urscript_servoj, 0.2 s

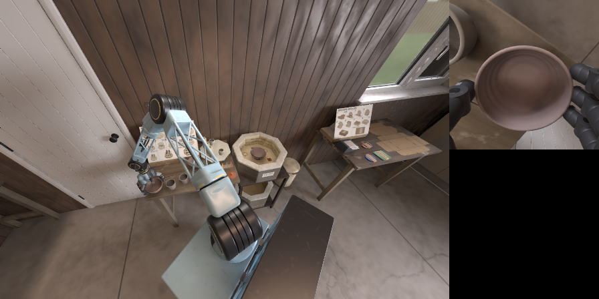R joints 21 64 30 96 128 -35 139, 750 3 67, 1 -1 -100, 17 99 -1, 114, tips 0 -71 177, 30 63 178, 0 66 178, -30 64 178. Torso joints 680. Base. Head -52 46. Camera -11 140 1032, 42 -55 -72, -79 -61 0
servoj([0.3667, 1.1156, 0.5197, 1.6681, 2.2324, -0.6101, 2.4270])
rq_move(64)
set_thumb([0.000, -0.071, 0.177])
set_index([0.030, 0.063, 0.178])
set_middle([0.000, 0.066, 0.178])
set_ring([-0.030, 0.064, 0.178])
set_torso([0.680])
set_base([0.000, 0.000, 0.0000])
set_head([-0.9127, 0.8026])

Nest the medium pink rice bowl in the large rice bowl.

servoj([0.3755, 1.0948, 0.5309, 1.6804, 2.2416, -0.6205, 2.4213])
rq_move(91)
set_thumb([0.000, -0.063, 0.176])
set_index([0.030, 0.059, 0.179])
set_middle([0.000, 0.058, 0.178])
set_ring([-0.030, 0.059, 0.178])
set_base([0.000, 0.000, -0.0002])
